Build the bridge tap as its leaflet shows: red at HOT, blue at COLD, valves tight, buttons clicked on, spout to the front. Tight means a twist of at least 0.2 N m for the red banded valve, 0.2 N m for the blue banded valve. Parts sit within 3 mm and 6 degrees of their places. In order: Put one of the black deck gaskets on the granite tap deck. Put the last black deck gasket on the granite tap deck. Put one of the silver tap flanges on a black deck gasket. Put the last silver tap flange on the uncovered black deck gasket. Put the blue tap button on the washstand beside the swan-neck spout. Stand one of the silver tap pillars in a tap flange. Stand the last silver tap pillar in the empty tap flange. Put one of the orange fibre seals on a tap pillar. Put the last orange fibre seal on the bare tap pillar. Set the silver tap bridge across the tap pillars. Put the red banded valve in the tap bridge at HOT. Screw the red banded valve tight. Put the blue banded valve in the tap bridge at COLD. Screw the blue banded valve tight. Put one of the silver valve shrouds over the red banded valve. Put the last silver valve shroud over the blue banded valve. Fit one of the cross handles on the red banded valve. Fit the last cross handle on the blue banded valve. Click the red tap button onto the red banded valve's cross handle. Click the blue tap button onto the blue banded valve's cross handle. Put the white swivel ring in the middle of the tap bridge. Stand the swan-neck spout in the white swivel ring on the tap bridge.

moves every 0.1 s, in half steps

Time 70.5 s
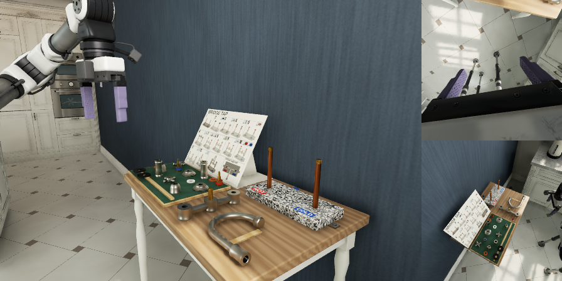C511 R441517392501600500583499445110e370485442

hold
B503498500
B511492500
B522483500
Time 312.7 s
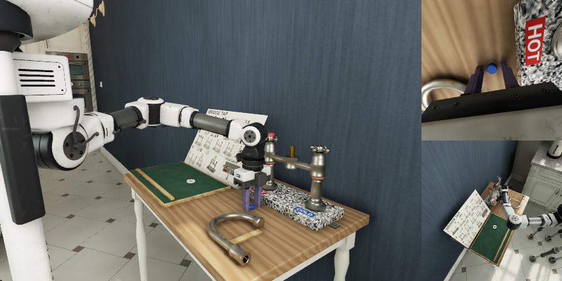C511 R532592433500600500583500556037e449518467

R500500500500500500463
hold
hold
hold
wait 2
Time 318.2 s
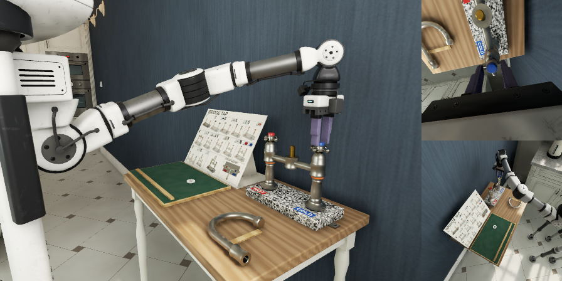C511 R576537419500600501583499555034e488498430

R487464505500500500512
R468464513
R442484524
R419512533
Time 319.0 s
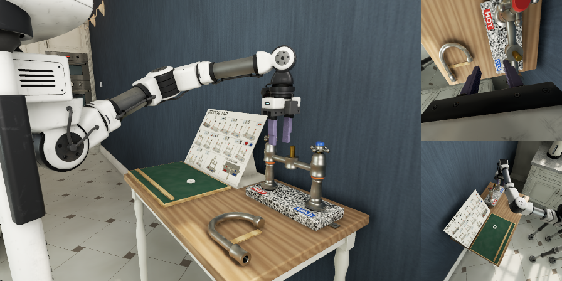C511 R549541431501600501583499555046e464495452

R404546552
R405546554
R407546556
R409546555498498502500
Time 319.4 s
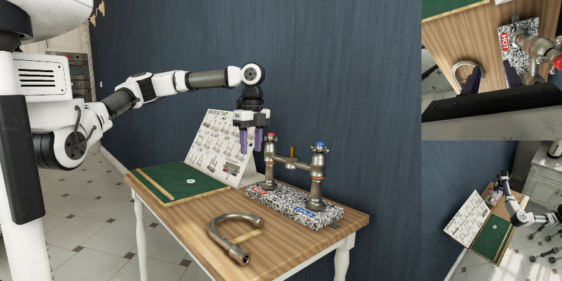C511 R530550442500600501583499555046e445498464

R410544559
R410544561
R413544565
R415544564
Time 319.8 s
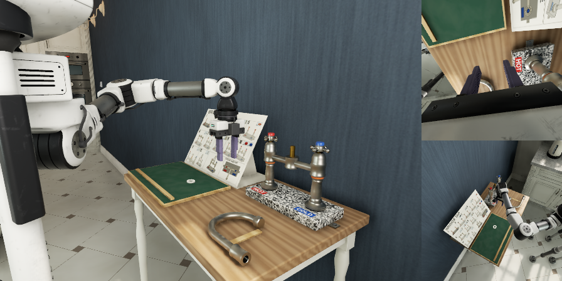C511 R512559455500600501583500556046e425503469

R417546566
R418544568
R419544572
R421544573
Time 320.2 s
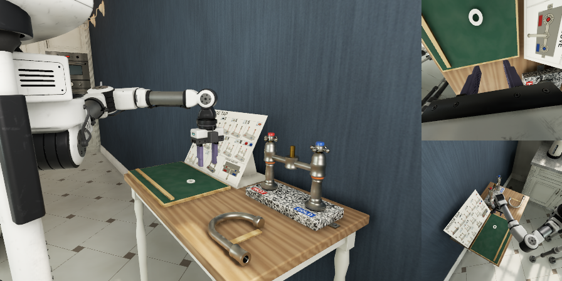C511 R496568469500600501583500556046e407508471

R423546575
R427546574
R441542561
R459538541
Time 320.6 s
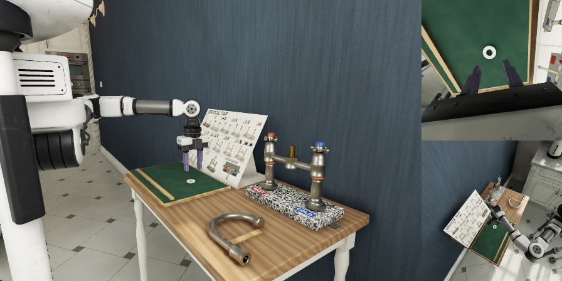C511 R483577482500600501583500556046e394514469

R480528520500500500500
R493516507
hold
hold
R500498500
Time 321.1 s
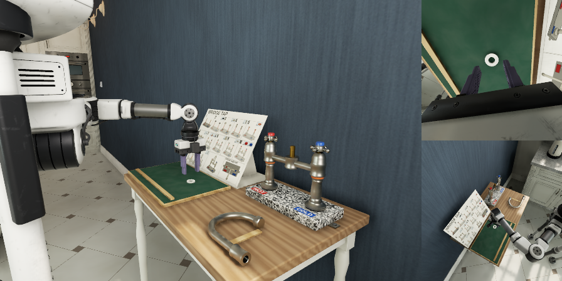C511 R481580484500600500583500556046e392516469

hold
hold
R500510500
R500520500
R500536500498500500500
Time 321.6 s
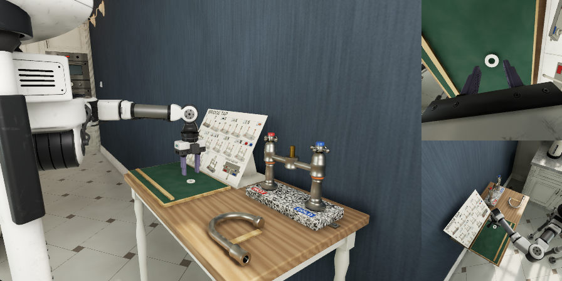C511 R481581484500600501583500556046e392517469

R500542500
R498538500
R500524502
R500512500
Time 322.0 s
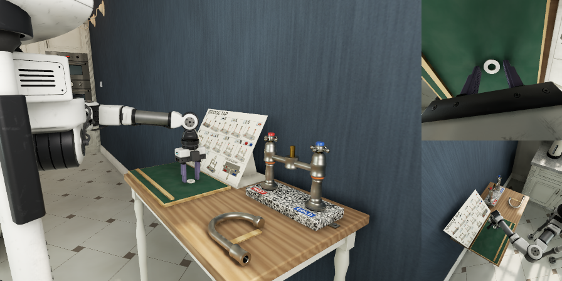C511 R481588484500600500583501556046e392520470

hold
hold
R500500500500500500460
R500500500500500500460
R500500500500500500460
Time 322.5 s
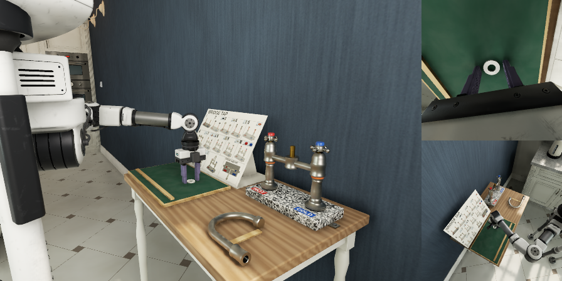C511 R481589484500600500583500556038e392521470

hold
R500500500500500500468
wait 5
R505484493
R514468481
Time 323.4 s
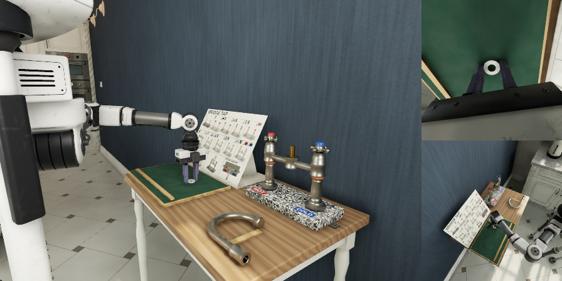C511 R481588484500600500583501556031e392520470

R532454455
R549450431
R561446420
R567446417
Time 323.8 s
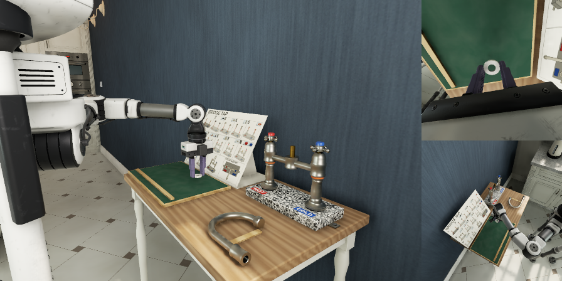C511 R490578472500600500583500556031e399514471

R572444422
R575444426
R578442433
R583442436
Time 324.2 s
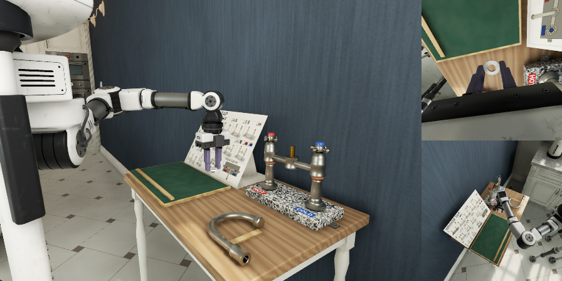C511 R504567457499600500583501556031e415508471

R586442444
R589442447
R593444455
R596442460
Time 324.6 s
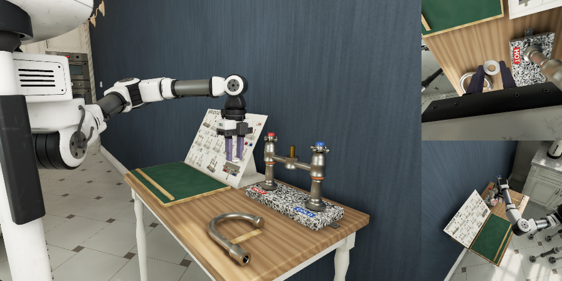C511 R522555446499600499583501556031e435502468

R599444466
R600444471
R602444477
R603446485
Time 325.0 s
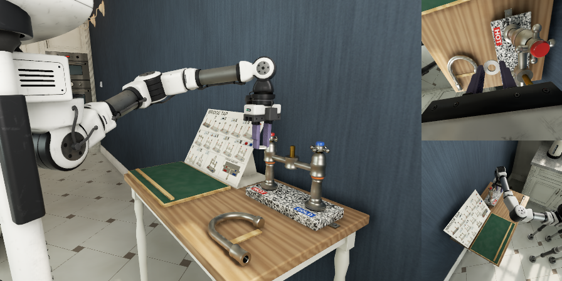C511 R542544439499600499583501556031e455497459

R602448491
R597456495
R573476497
R545498501
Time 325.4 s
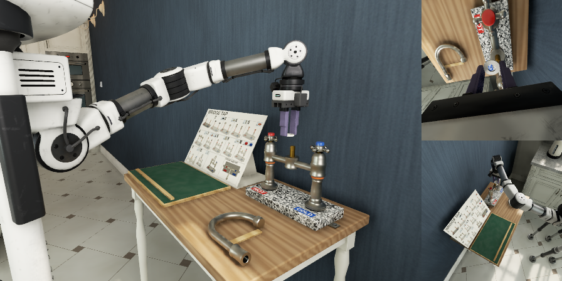C511 R561535437499600499583501556031e473496446

R519508504
R507504503
hold
R500500500
hold
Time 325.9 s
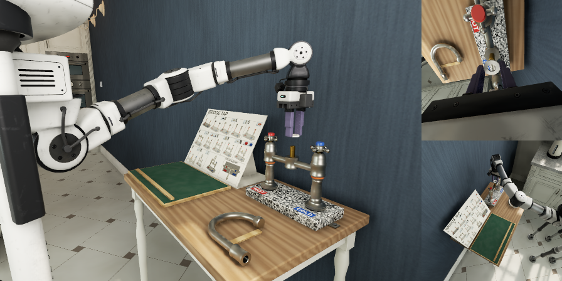C511 R564536438500600500583500556031e476497444

R500508500
R500518500
R500530500
R500536502
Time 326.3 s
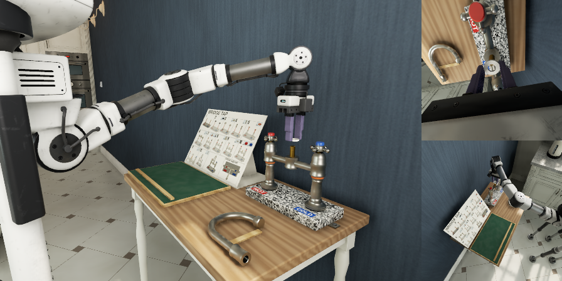C511 R564540437500600500583500556031e475498445

R498532502
R498524500
R500526500
R502538500
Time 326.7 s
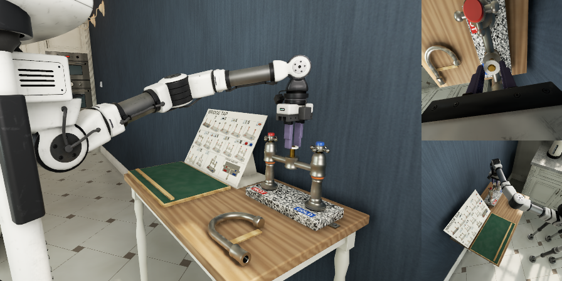C511 R564546438500600500583500556031e475501447

R500542500
R500534500
R500520500500500500514
hold
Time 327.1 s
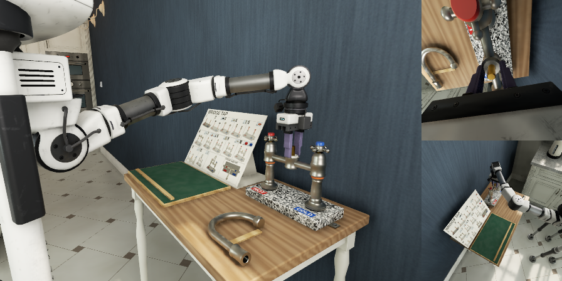C511 R564552438500600500583500556031e474504448

hold
hold
hold
hold
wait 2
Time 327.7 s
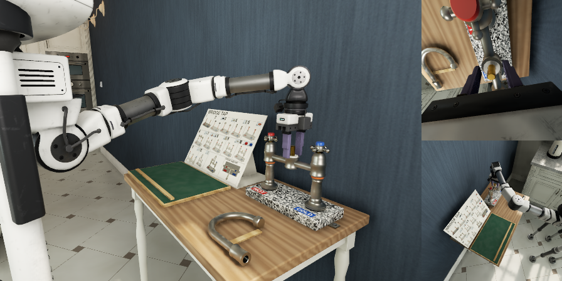C511 R564552438500600500583500556045e474504448

R500482500
R498460500
R495436495498494502500
R488426490497484505495
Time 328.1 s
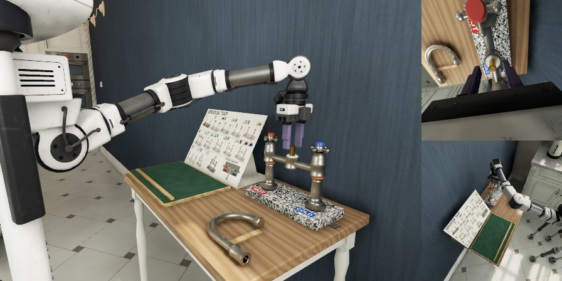C511 R563543437499600499581502558045e475501447

R482440483495474507500
R475464479496466509500
R470490475494462511500
R470500475494460511500
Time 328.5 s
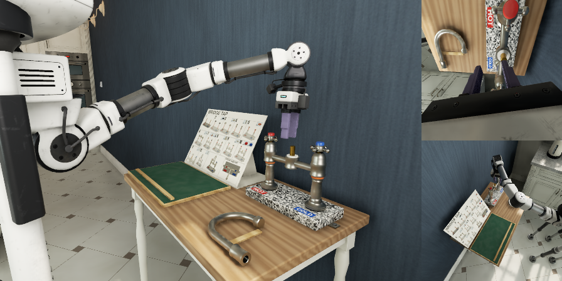C511 R558537433493600495565509576040e474496445

R470508475492460512500
R472512475492462512500
R471516477492462510500
R472518475494462509500
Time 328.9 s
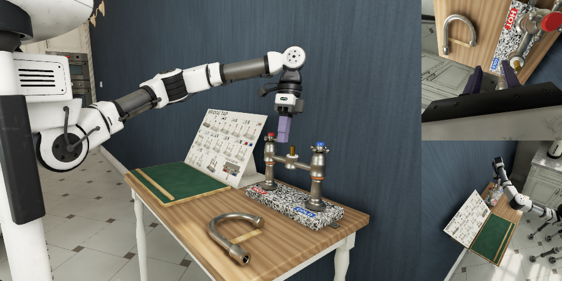C511 R552539428489598487541517590040e471497448

R472518475494462511500
R474518473492462512500
R472518475492462510500
R473516477492462510500
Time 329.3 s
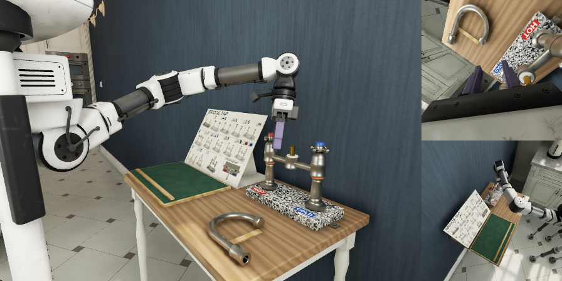C511 R546543423486597479514523596040e467498452

R472516475494462509500
R474516475494460511500
R474516475492460512500
R475516477492462510500
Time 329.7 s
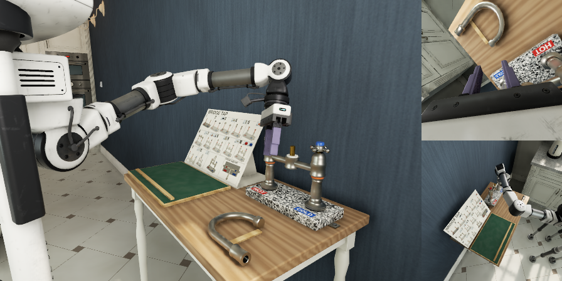C511 R541546418486594470486528595040e462499455

R473518477492462510500
R474518475494462509500
R474518475494462511500
R474516475492462512500
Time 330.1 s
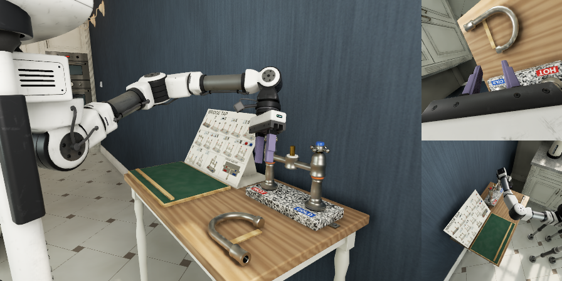C511 R536550413488592463459530586040e456499459

R477516476492460510500
R477516476492460510500
R475516477494462509500
R474516475494462511500
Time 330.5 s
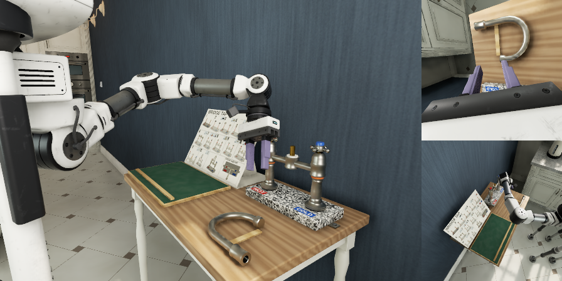C511 R531553408493589455435530570040e449498462

R477518476494462511500
R477518476492462510500
R477518476492462510500e464504513
R475516477492462510500e465518517
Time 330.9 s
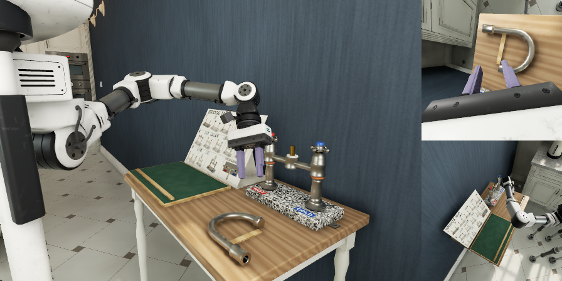C511 R526557403499586450417527548040e442498464

R477518478494462509500e464516515
R477518478494462509500e463502510
R477518476494460511500e464490505
R475516477492460512500
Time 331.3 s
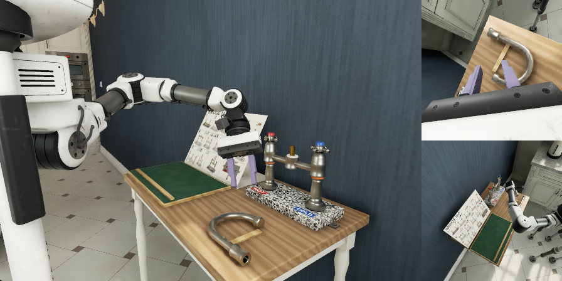C511 R521560398508584447405523522040e435499466

R475518479492462510500e463506510
R477518478494462509500e467508509
R477518478494462509500
R477518478494462511500e472492502
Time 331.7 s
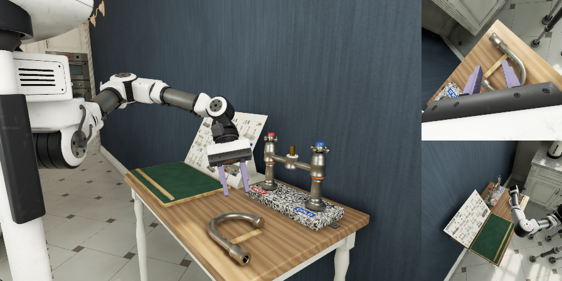C511 R516564394516583446401516495040e428498468

R477520478492462512500e472500504
R478522480492460510500e474508503
R476524480494460509500e472504504
R476526480494462509500e479486496
